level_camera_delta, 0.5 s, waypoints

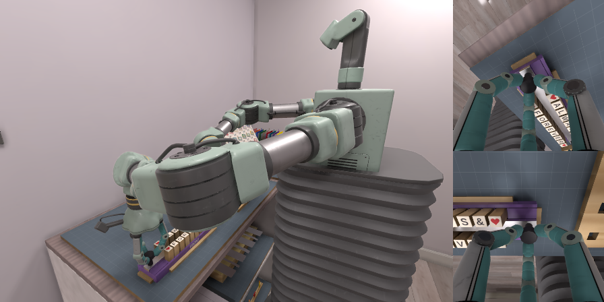R -69 413 688, 0 100 -1, 88 0 47, 19, tips 0 -17 147, 16 9 147, -15 8 146. L -215 413 454, 0 100 0, -85 0 53, 19, tips 0 17 146, 15 -9 146, -16 -8 147. Base. Camera 492, -1 28 96, 100 2 0

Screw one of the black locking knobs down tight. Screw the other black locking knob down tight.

R500500501500651500485t500515493i481489489m517491490 L500500501500650501485t500489494i484510491m521508489 B500500500
